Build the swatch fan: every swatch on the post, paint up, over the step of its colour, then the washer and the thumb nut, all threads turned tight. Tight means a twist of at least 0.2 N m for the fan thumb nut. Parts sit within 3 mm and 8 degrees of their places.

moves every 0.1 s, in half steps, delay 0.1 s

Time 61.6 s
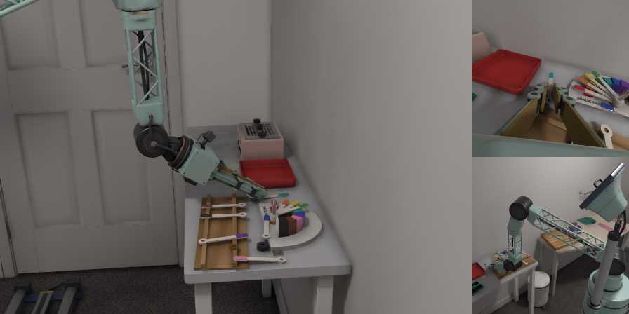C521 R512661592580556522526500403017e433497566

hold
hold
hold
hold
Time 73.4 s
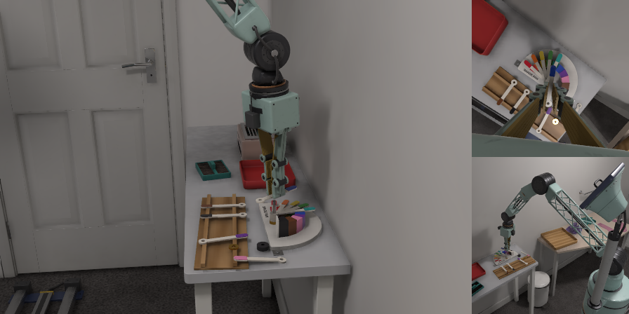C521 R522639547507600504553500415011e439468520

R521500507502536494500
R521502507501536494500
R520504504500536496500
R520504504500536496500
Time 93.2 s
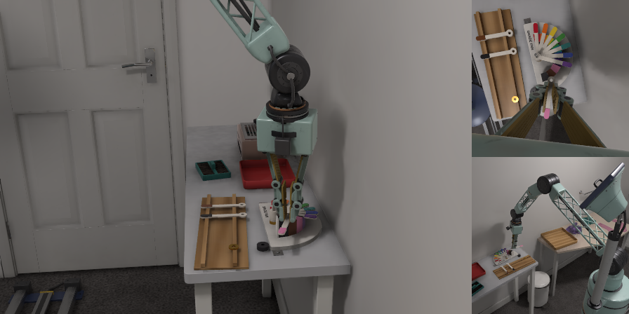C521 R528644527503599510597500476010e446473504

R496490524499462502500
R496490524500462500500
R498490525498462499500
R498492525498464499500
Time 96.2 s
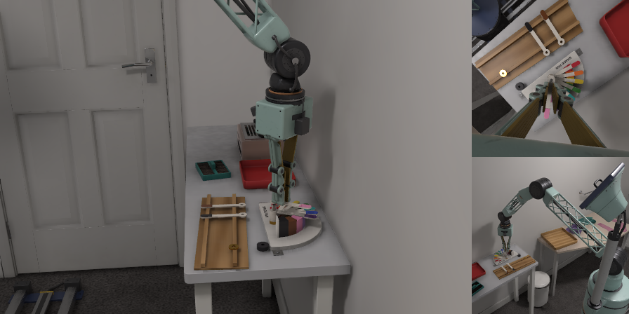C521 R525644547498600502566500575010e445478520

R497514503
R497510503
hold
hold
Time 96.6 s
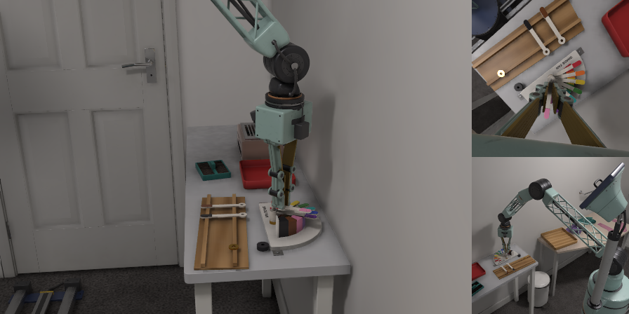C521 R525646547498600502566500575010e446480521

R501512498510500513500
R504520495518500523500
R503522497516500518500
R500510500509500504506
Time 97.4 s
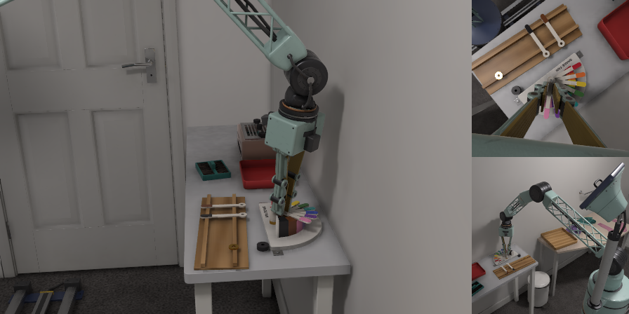C521 R526650547487598512566500575017e452488515

hold
hold
R500488500
R500474500500502500500
R497462503500510500500
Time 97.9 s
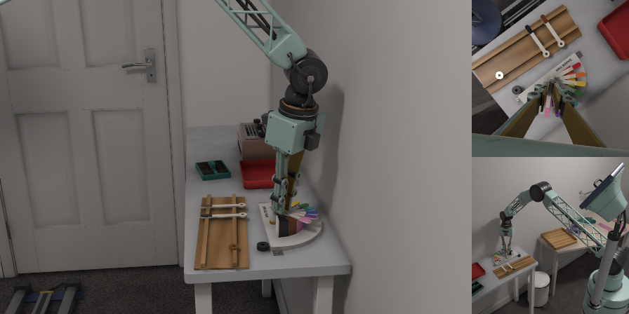C521 R526649547487598512566500575017e451487515

R493460506499518502500
R489468510499526502500
R486480513500532500500
R481492514500536500500
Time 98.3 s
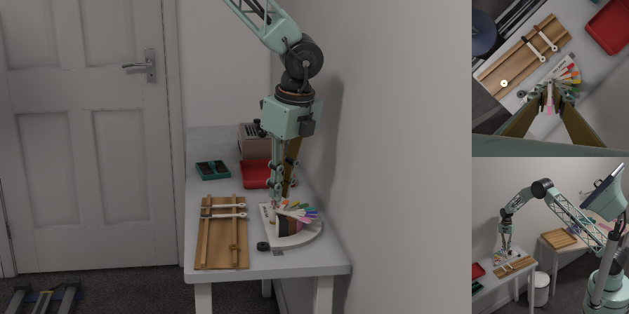C521 R525641548489599513575500566017e448480515

R480496515501538503500
R479500517501538503500
R479504517502538501500
R479502517500538500500
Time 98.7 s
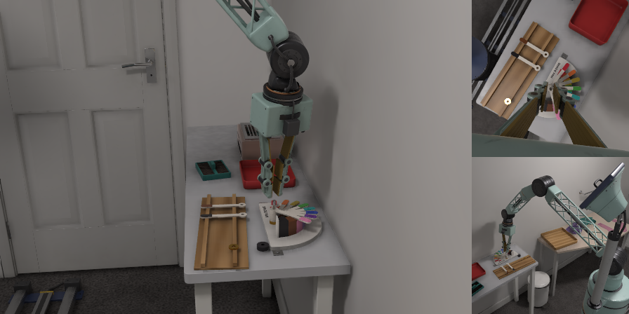C521 R520640552493598516592500539017e445475516

R480500515500538500500
R482504516502538501500
R480506515502538501500
R479506517500536500500
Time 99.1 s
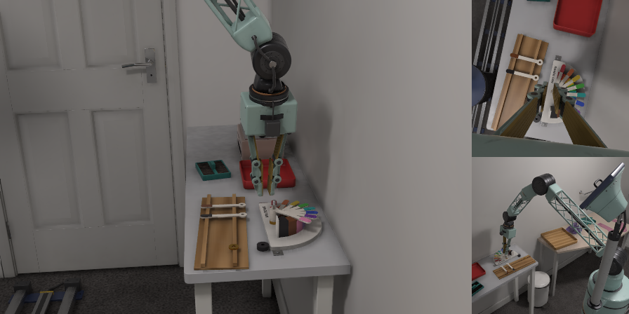C521 R516641555498598518599500515017e441470518

R479504517500536500500
R479504517500538500500
R478506515502538501500
R480508515502538501500
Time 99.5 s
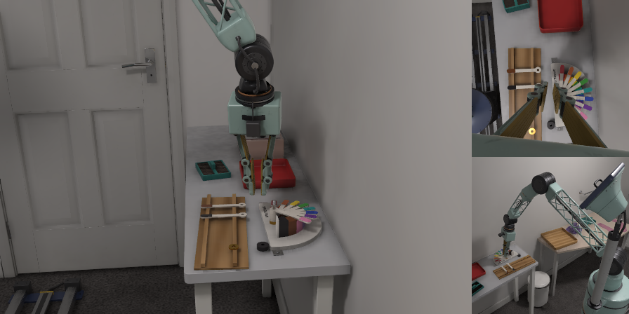C521 R511642559504598518598499482017e438467521

R480506515500538500500
R479506517499538502500
R480506515500538500500
R481510514500538500500
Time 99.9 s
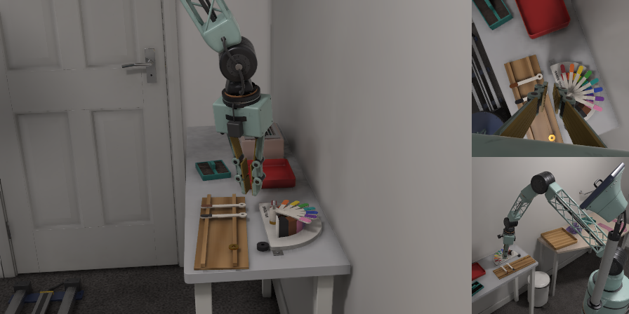C521 R507644563509598517589500454017e435465524

R480508515500536500500
R480508515500538500500
R480510515500538500500
R480510515500538500500
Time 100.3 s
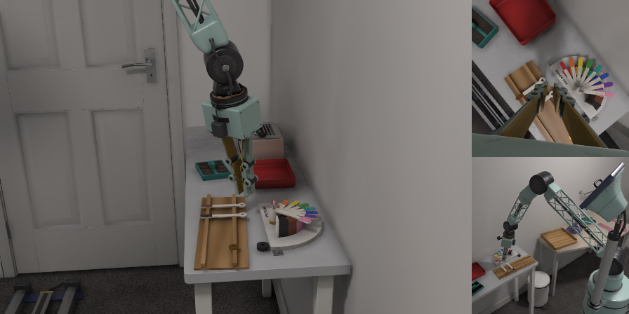C521 R503645566514598514572500431017e432463529

R482510516500538500500
R480510515500538500500
R482512516500536500500
R483514514500536500500
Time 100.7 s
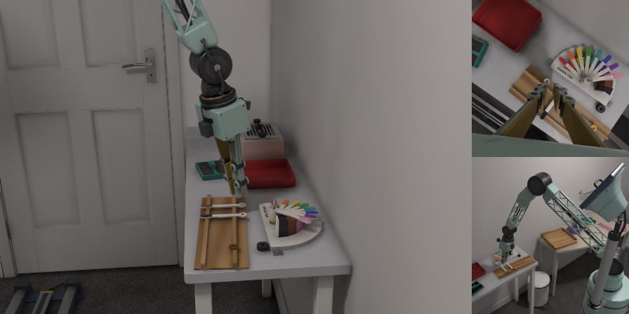C521 R498648569518598510550500413017e430463535

R484512513500536500500
R484512513500536500500
R486516512500536500500
R490518509500534500500
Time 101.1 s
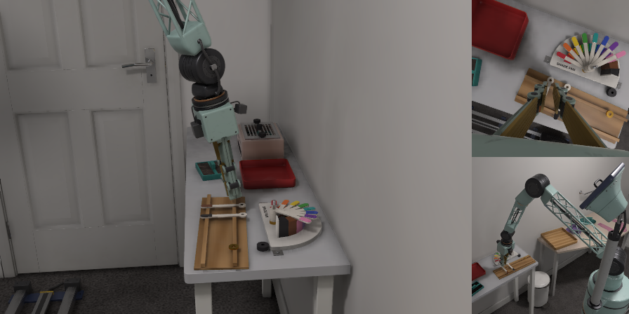C521 R495650572520598506528500404017e428464540

R492516508498530499500
R496510505498522499500
R497508503501514498500
hold
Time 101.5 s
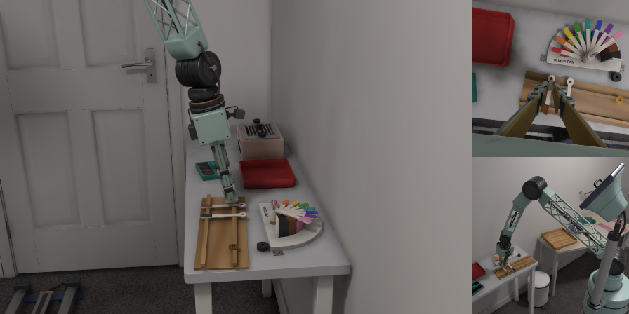C521 R494654573521598501505500400017e427467545

R499502502500502500500
hold
R500500500
hold
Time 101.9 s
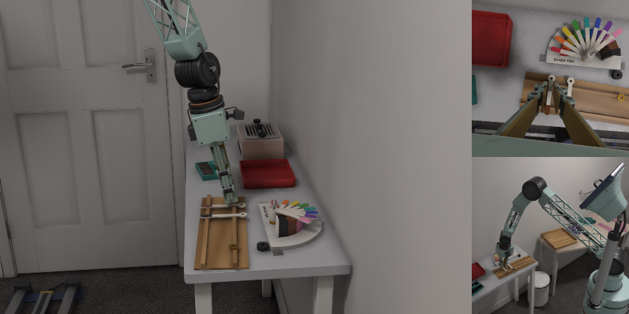C521 R493654574521598501503500400017e427467546

R500510500
R500518500
R503518499
R503510499
R500506500
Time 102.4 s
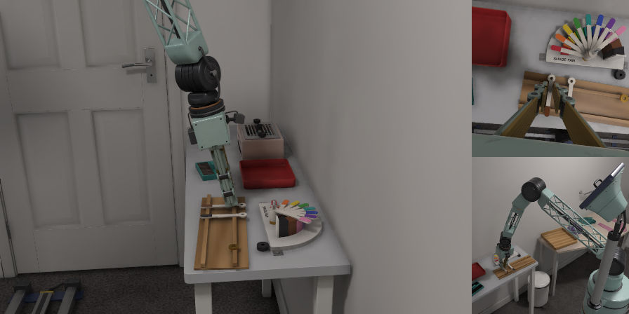C521 R494657573521598501503500400017e429469546

hold
hold
hold
R500500500500500500492
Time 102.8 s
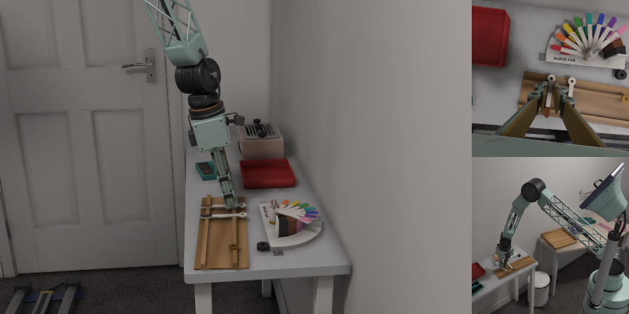C521 R494658573521598501503500400017e429470547

hold
hold
hold
hold
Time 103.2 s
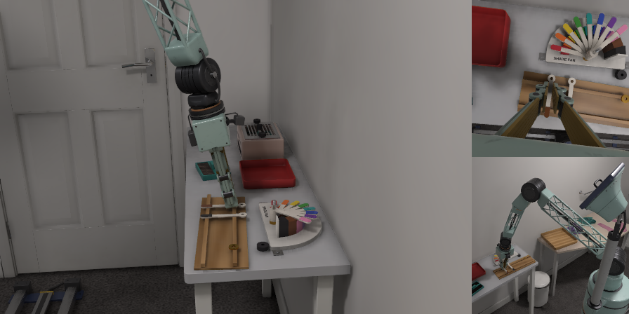C521 R494658573521598501503500400011e429470547

R500500500500500500497
hold
hold
R500492500500498500500
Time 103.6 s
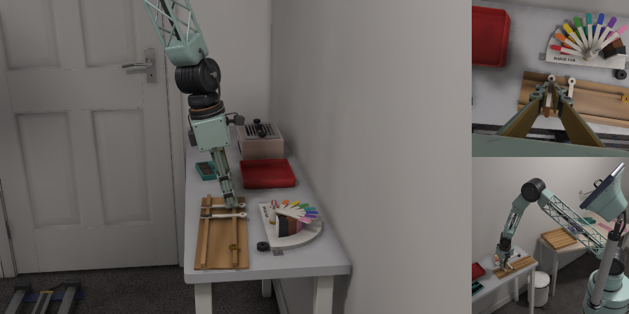C521 R494658573521598501503500400010e429470547

R501486498500494500500
R503478497499486502500
R504474495499478502500
R507474494501472503500
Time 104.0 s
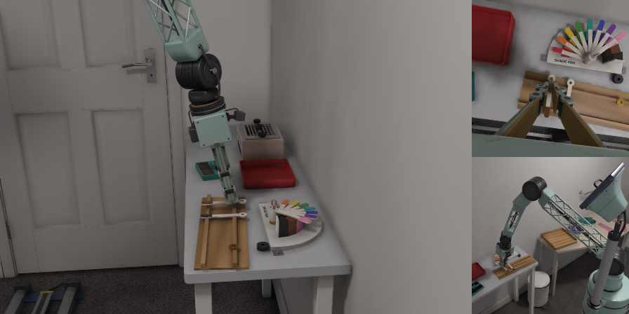C521 R494654573521598502511500401010e428468545

R508476491501468503500
R514478488498466504500
R514478487498466504500
R517482486501464503500
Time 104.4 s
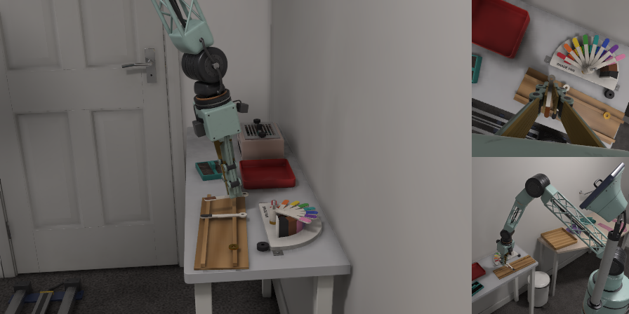C521 R496649571518598506534499406010e428464540

R519484482501464503500
R521484483499464502500
R518486484498462504500
R521488483499462502500
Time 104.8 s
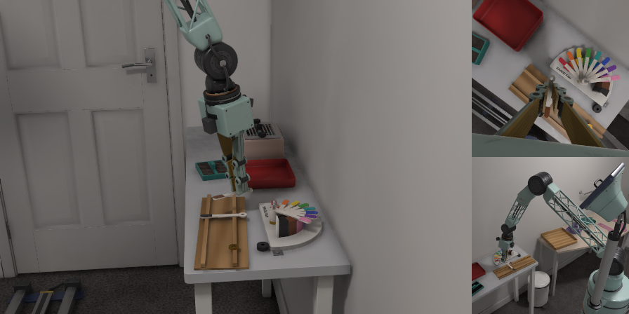C521 R500645567514599510558500419010e430462534

R521488481499462502500
R521488481497464501500
R523490482497464501500
R521492481497464501500
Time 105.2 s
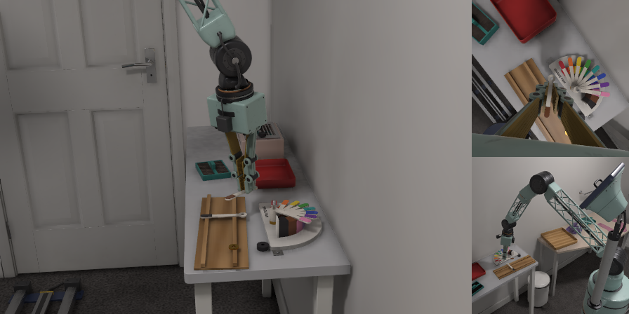C521 R505643563509599512579500438010e432463529

R522492479497464501500
R520492478497464501500
R521492481498462499500
R521492481498462499500
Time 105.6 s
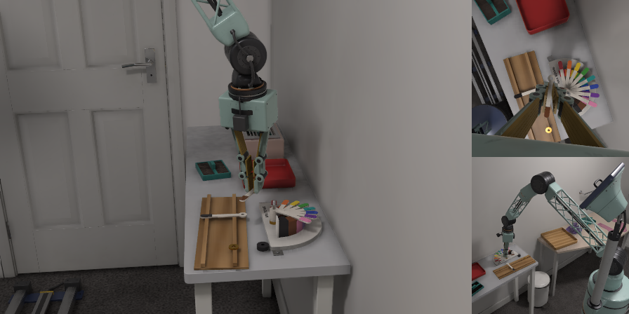C521 R509641560505599512591500459010e435465525

R524494480497464501500
R522494479497464501500
R522496479498464499500
R522496479498464499500
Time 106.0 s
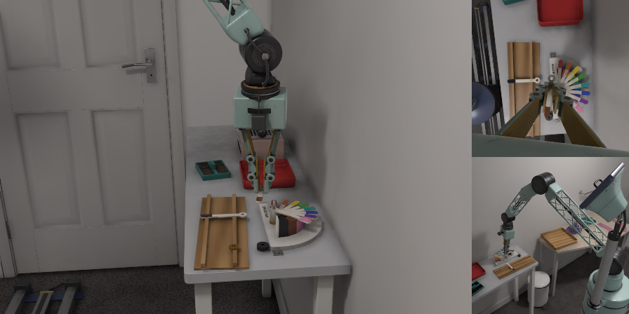C521 R514639555501599511600500490010e438467521

R522498479496464498500
R524500480496464498500
R522500479496464498500
R524502480496464498500
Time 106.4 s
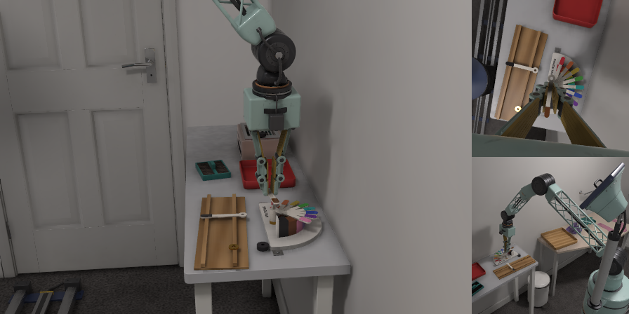C521 R519639550498600509598500518010e441470519

R521504481498464499500
R519506482498466499500
R515510485496472498500
R510508491497480497500
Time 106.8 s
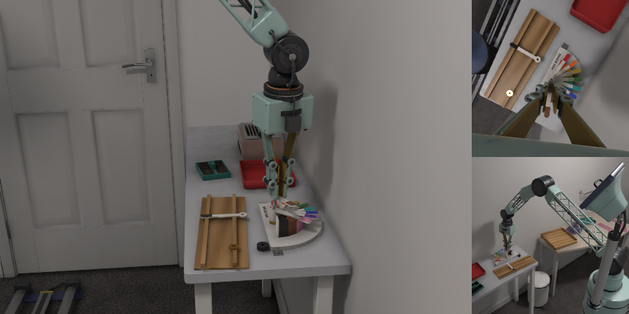C521 R524640546496600507590500544010e444474517

R507506494499486497500
hold
R500502500
hold
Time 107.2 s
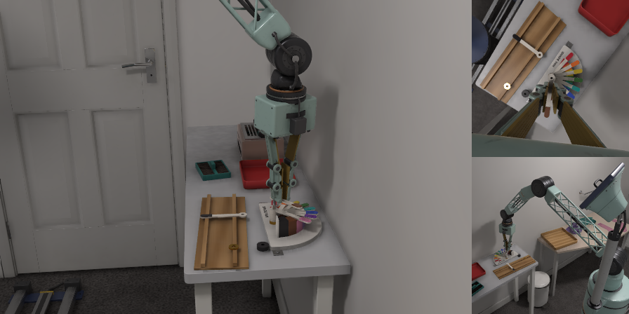C521 R525641545497600506586500551010e445476517

R500500500
hold
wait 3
R500504500
R502510501
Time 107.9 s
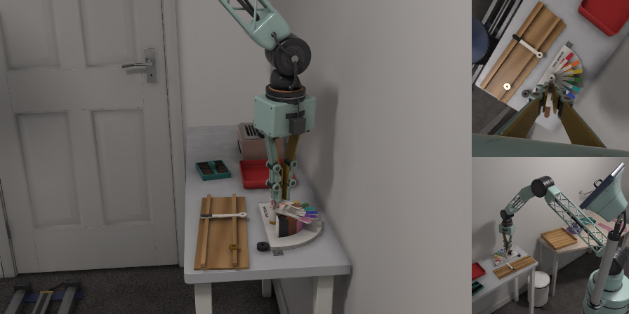C521 R525641545497600506586500551010e445475517

R502512501
R500512500
R497512501500498500500
R498514504
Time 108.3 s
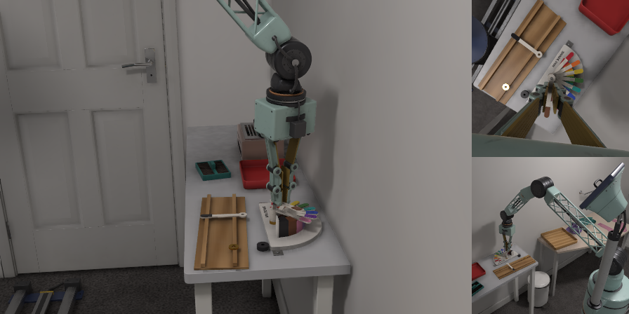C521 R525643545497600506586500551010e446477517

R498514504
R499514502
hold
hold
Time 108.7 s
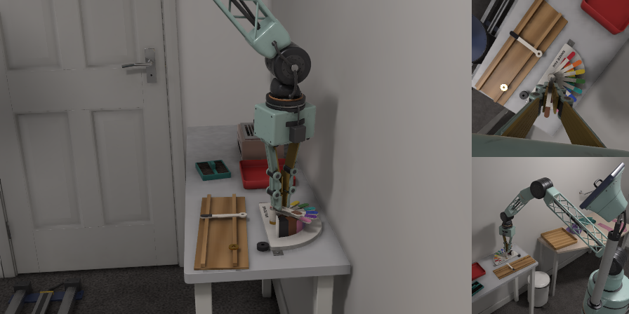C521 R525646545497600506586500552010e446479518

hold
R499506497514500508500
R502512494526500516500
R502512494520502513500
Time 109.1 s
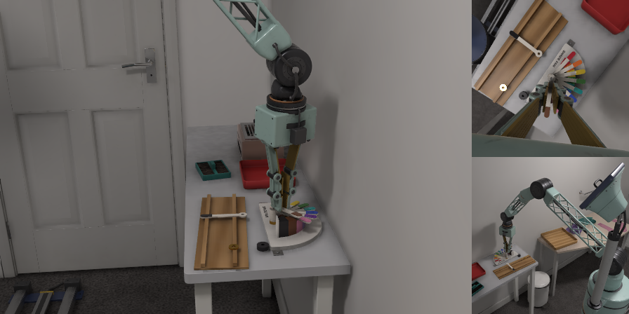C521 R525647545495599509586500552010e448480516

R501506498507500503506
R500502500
R500502500500500500500
hold
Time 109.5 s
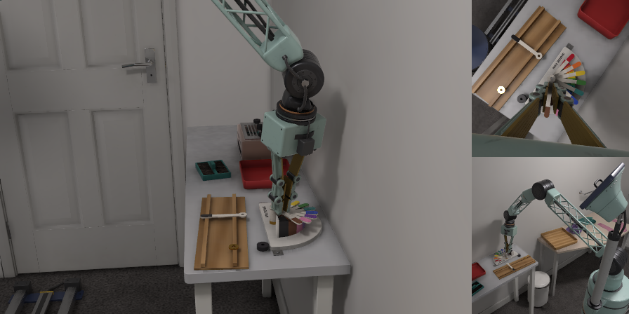C521 R525648544489598518586500552010e451484511

hold
hold
hold
hold
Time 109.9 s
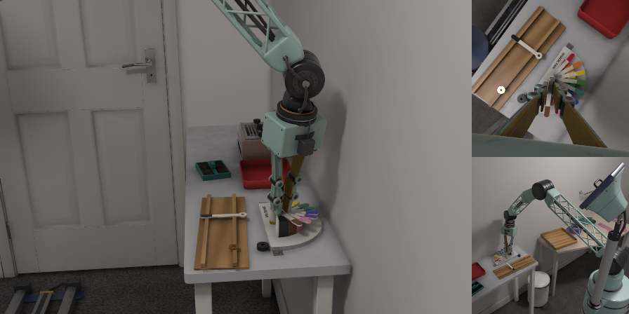C521 R525649544489598518586500552017e451484511

hold
hold
R500494500499504497500
R499486502499508497500
R497478503500514496500
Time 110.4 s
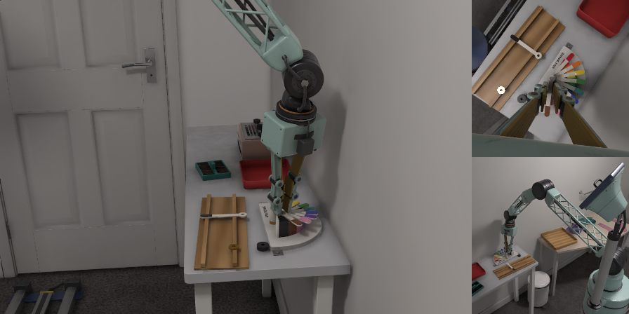C521 R525648544490598518587499550017e451484511

R497476503499520493500
R492478503498528490500
R489480504498534490500
R484486506499536491500
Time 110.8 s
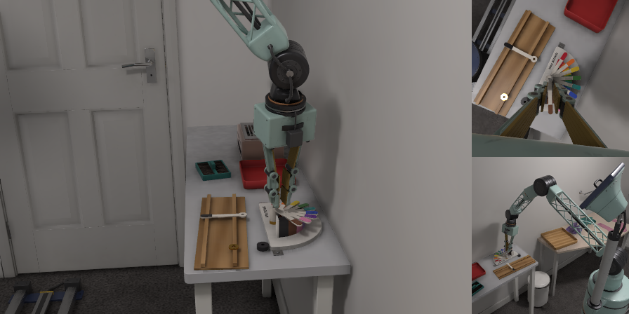C521 R524643545499598518594495534017e446476511

R482488507499536491500
R479492508499534491500
R479494508500534489500
R477498508502536490500
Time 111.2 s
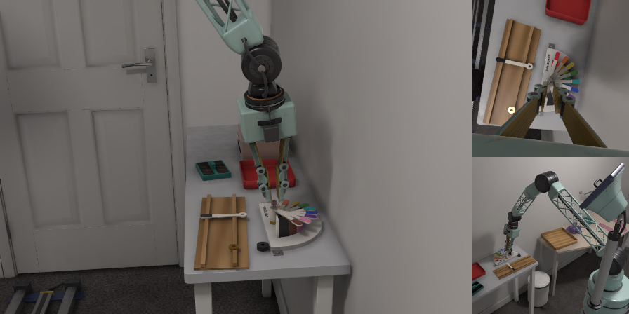C521 R520641546511598517599487507017e440467513

R476500509504536491500
R476500509504534491500
R476502509504534491500
R476502509505534489500
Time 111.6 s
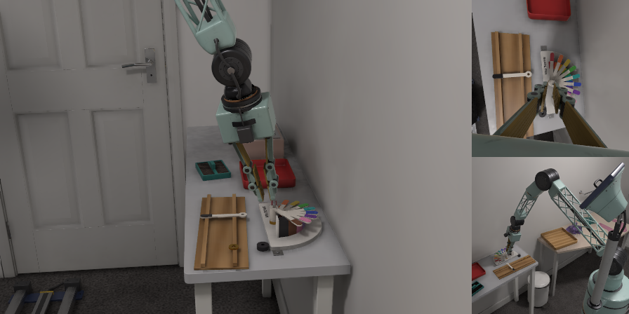C521 R516641548522596516597481483017e435461516

R476504509505534489500
R477506508507534490500
R475508509507534488500
R473508506509534489500
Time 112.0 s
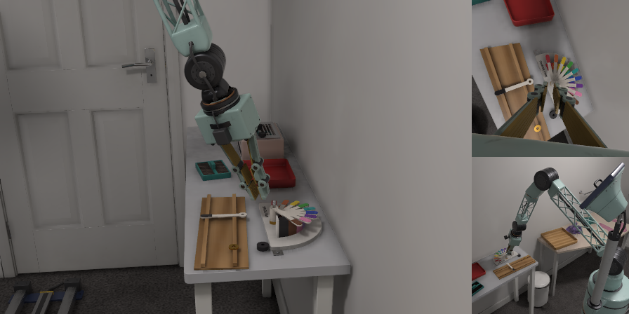C521 R510642551535593512585474455017e431458522

R473508506510532487500
R475510507510532487500
R475510509510532487500
R475510509513532486500
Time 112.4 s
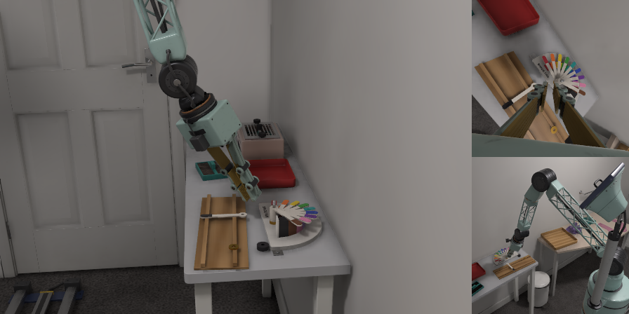C521 R506643552546588510571471436017e429458528

R475510509513532484500
R476512509515530485500
R476512509515530485500
R476512509516528483500
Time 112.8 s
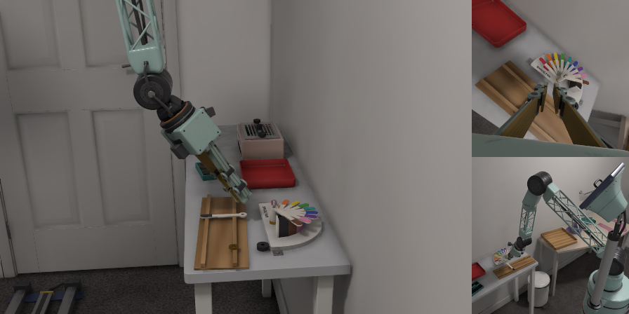C521 R500645554557582507550472418017e428461536

R476514511516528483500
R477516512519526482500
R478516510521526483500
R476520509521524481500
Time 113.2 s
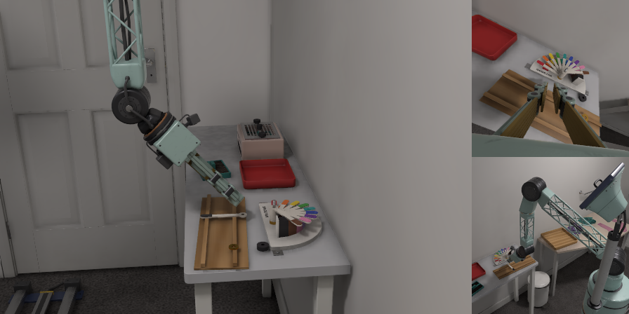C521 R494648557569572504526481405017e428468547

R481520509521522481500
R485522509521520483500
R491518507518516484500
R494516504513512486500
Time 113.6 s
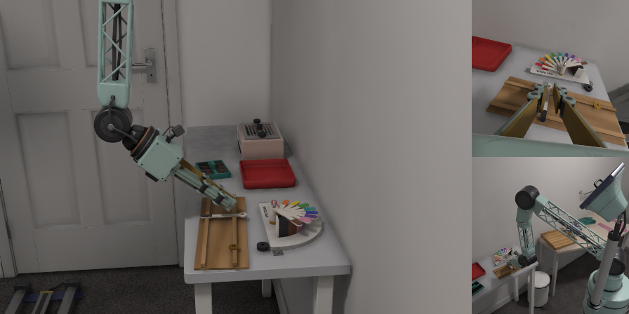C521 R491652558578563504509495401017e429480557

R497512501508508491500
hold
R500502500501500498500
hold
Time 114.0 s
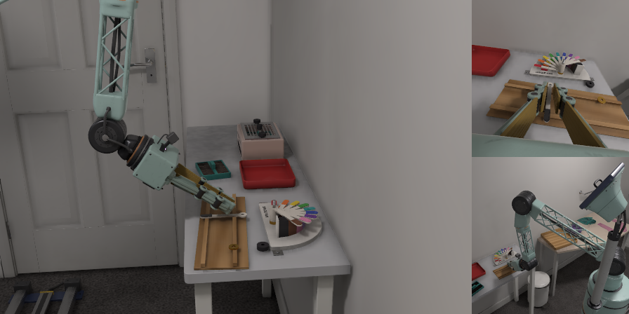C521 R490654559581558503504500400017e430487562

hold
R504510502
R508518501
R508518501
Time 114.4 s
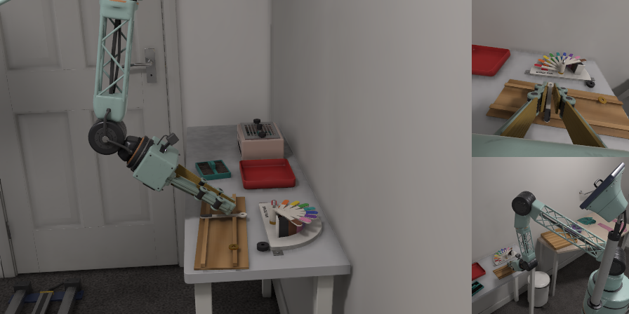C521 R490655559582558503504500400017e431488562

R504510500
hold
R500504500
R500502500500500500492
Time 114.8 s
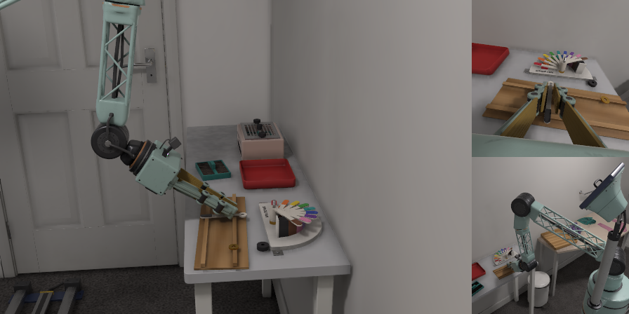C521 R491657559582558503504500400017e432491563

hold
hold
hold
hold
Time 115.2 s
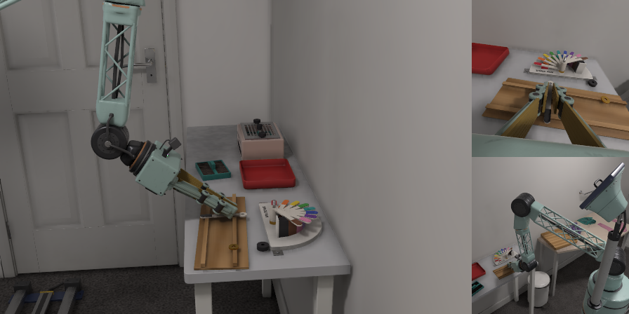C521 R491658559582558503504500400011e432492563

hold
R500500500500500500497
hold
hold
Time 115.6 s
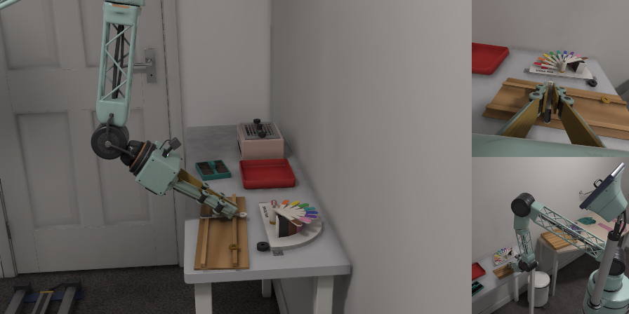C521 R491658559582558503504500400011e432491563

R500492500500498500500
R503482499500492500500
R505474498499484502500
R511472496500476504500
R512470497500466504500
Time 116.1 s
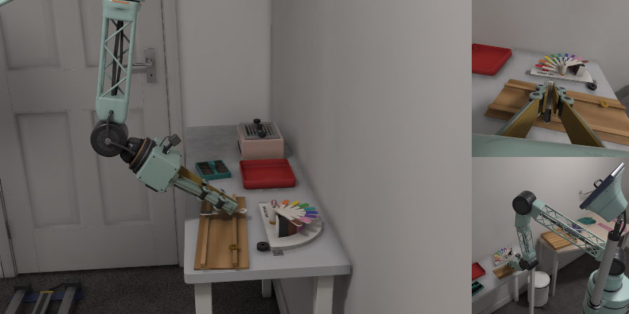C521 R492655559582558506508500400011e433488559

R516470494501460503500
R519474491503458503500
R522478490502458505500
R523480488502458505500
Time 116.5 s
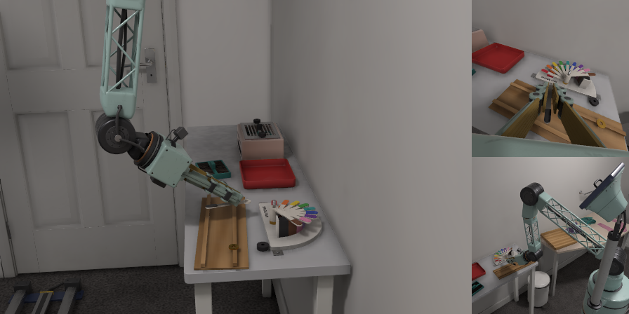C521 R495649558577559524531499405011e439480539

R524480489503458503500
R525482487501456503500
R524484484500456504500
R527484483500456504500
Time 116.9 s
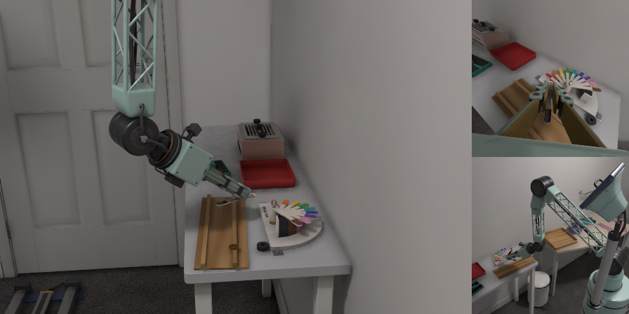C521 R500644556564561547559499420011e444474516

R527484483501458503500
R527488483501458503500
R527488483499458502500
R528490481498458504500
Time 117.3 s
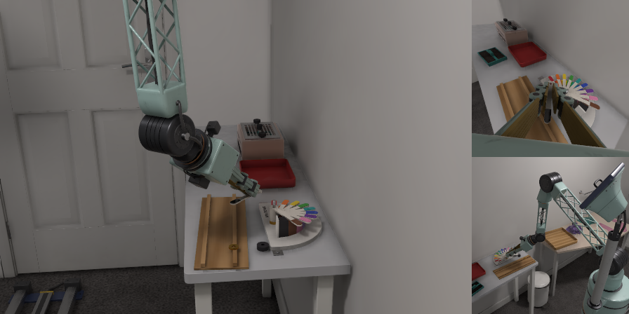C521 R505641553549563561578500438011e446472497

R529492482497460503500
R530494480497462501500
R529494482498462499500
R529496482498462499500
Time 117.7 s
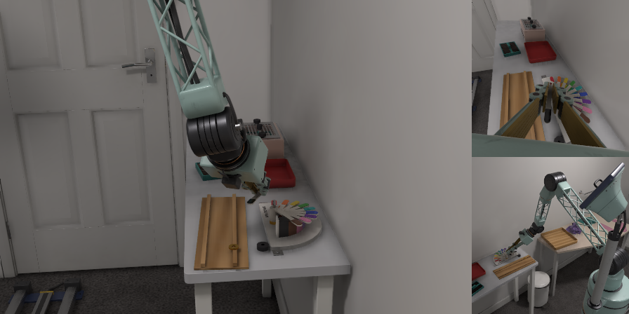C521 R512639549525565572594500467011e449474486

R529496484498462499500
R529500484498462499500
R528502481498462499500
R522506483496464500500
